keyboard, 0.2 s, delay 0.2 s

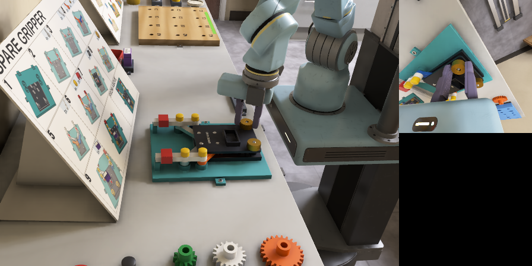R 138 435 708, 0 100 0, 96 0 -29, 25. Camera 1337, 4 55 83, 100 -7 0

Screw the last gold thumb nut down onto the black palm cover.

> a4 s3 e23 x10
